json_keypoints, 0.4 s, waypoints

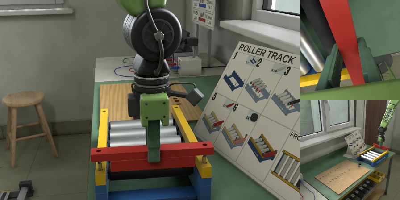R 713 -169 109, 0 0 -100, -39 -92 0, 28. Base. Camera 427 -699 434, 44 84 -32, 88 -47 -2
{"arm": {"points": [713.4, -168.9, 229.5, 722.2, -146.9, 109.4, 703.8, -190.9, 109.5]}, "base": [0.0, 0.0, 0.000]}

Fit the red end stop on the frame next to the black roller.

{"arm": {"points": [713.5, -168.9, 206.7, 716.9, -159.7, 86.7, 709.2, -178.2, 86.7]}}
